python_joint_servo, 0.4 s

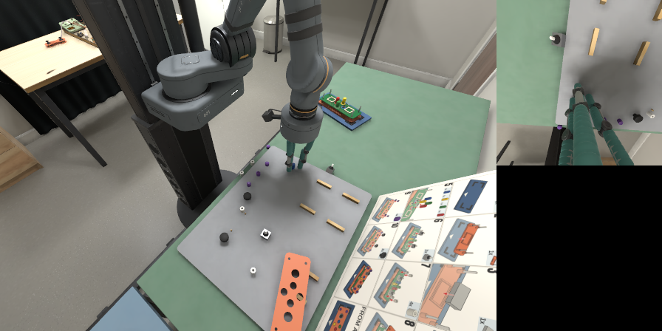R joints -50 65 28 132 -6 23 -74, 428 49 29, 0 0 -100, 81 -59 0, 26. Torso joints 719. Base. Camera 605 -362 572, -41 47 -78, 79 61 -5
arm.servo_j([-0.880, 1.140, 0.493, 2.309, -0.104, 0.394, -1.293])
arm.gripper.move(0.026)
torso.move(0.719)
base.move(0.000, 0.000, 0.000)

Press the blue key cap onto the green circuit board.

arm.servo_j([-0.883, 1.144, 0.505, 2.312, -0.099, 0.375, -1.289])
